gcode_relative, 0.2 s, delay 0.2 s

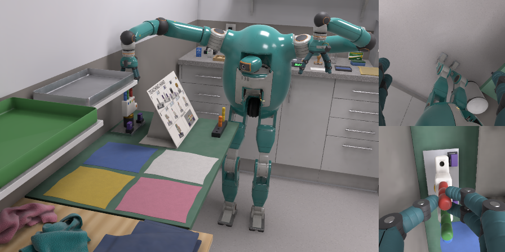R 451 -595 227, -1 2 -100, 3 100 2, 7, tips 0 -12 145, 12 13 147, -12 12 146. L 340 296 354, 0 0 -100, 50 -87 0, 126, tips 0 75 145, 12 -74 147, -12 -74 147. Base. Camera 2300 161 776, -91 -22 -36, -24 97 3

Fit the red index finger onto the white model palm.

T1 G91 G1 X0.0 Y0.0 Z0.0 A0.0 B0.0 C0.0 S5.0
T1 M100 (thumb) 0.0 -8.0 3.0
T1 M100 (index) 0.0 7.7 2.8
T1 M100 (middle) 0.0 4.8 1.7
